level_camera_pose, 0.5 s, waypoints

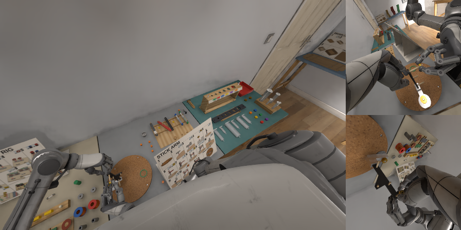R -296 641 79, -47 -1 88, -80 42 -43, 6, tips 17 38 134, 27 61 136, 7 61 135, -11 46 60. L -341 637 132, 10 98 -19, -88 0 -48, 10, tips 16 -37 134, 25 -64 135, 7 -64 135, -11 -65 131. Base. Head -24 52. Camera 851, 0 79 61, 100 0 0
R426660270453499588420542457006t500500500i500500500m500500500r500500500 L415659283510598481412500452010t500500500i500500500m500500500r500500500 B500500500 E500500

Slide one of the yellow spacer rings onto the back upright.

R425660270453499588420542457000t497513495i497493497m499493496r500499501 L415659283510598481412500452011i501499500
